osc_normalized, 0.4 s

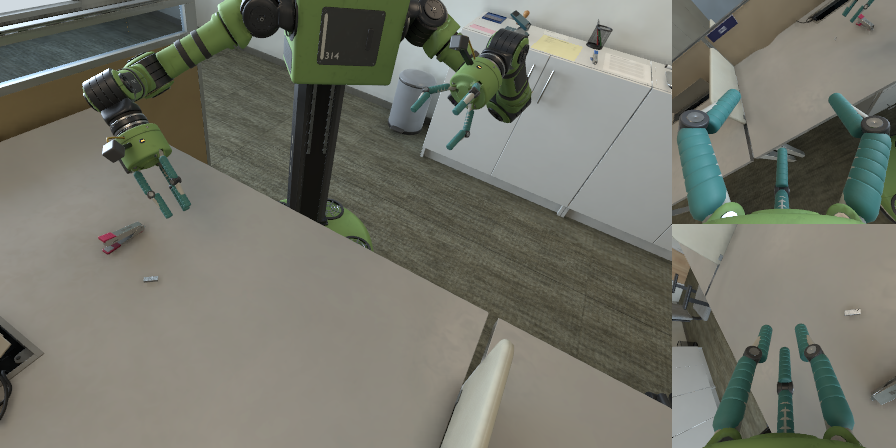R 503 -406 133, 64 43 -63, 42 -89 -18, 32. L 507 67 298, 50 -75 -44, -82 -57 3, 102. Camera 1090 -323 647, -68 26 -69, 24 96 13

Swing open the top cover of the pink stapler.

[0.176, -0.229, -0.254, -0.270, 0.268, 0.192, 0.37, 0.000, 0.000, 0.000, 0.000, 0.000, 0.000, -1.00]
